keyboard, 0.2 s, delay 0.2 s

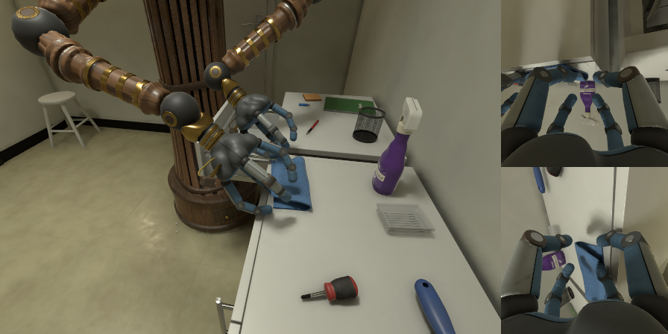R 61 377 419, 76 59 -27, -16 57 81, 71, tips 0 -45 179, 44 0 179, 0 45 179, -45 0 179. L 94 373 625, 69 59 -42, 1 57 82, 53, tips 0 36 179, 36 0 179, 0 -37 179, -36 0 179. Camera 1223, 0 59 81, 100 1 0

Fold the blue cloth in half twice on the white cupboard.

R> a16 r4 s12 i3 e3 l2 x1 L> d3 r11 w14 e3 x2
